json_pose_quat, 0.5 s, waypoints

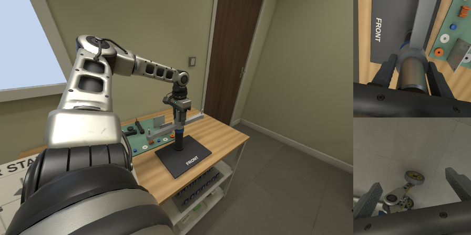R 100 -499 791, 0 0 -100, -87 -50 0, 110. L 396 486 981, 0 0 -100, -2 100 0, 52. Base. Head 55 30. Camera 92 74 1292, 50 71 -50, 82 -57 0
{"right": {"position": [0.100, -0.499, 0.791], "rotation": [0.002, 0.866, -0.500, 0.000], "gripper": 0.110}, "left": {"position": [0.396, 0.486, 0.981], "rotation": [0.001, 0.011, -1.000, 0.000], "gripper": 0.052}, "base": [0.000, 0.000, 0.000], "head": [0.960, 0.522]}

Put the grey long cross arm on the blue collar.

{"right": {"position": [0.100, -0.500, 0.791]}, "left": {"position": [0.396, 0.485, 0.976], "rotation": [0.002, 0.011, -1.000, -0.001], "gripper": 0.041}}
